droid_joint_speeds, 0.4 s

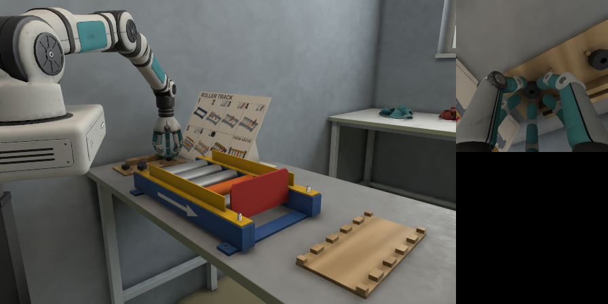R joints -67 73 48 0 59 -55, 346 660 40, 0 0 -100, -53 85 0, 37, tips 0 -27 147, 25 -8 146, 15 21 146, -15 21 146, -25 -8 146. Torso joints 732. Base. Camera 251 -632 378, 25 94 -26, 97 -26 -2

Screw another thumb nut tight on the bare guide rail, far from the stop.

[0.00, 0.06, -0.04, 0.00, -0.02, 0.00, 0.76, 0.000, 0.000, 0.000, 0.000, 0.000, 0.000, 0.000, 0.000, 0.000, 0.000, 0.000, 0.000, 0.000, 0.000, 0.000, 0.000, 0.000, 0.000, 0.000]
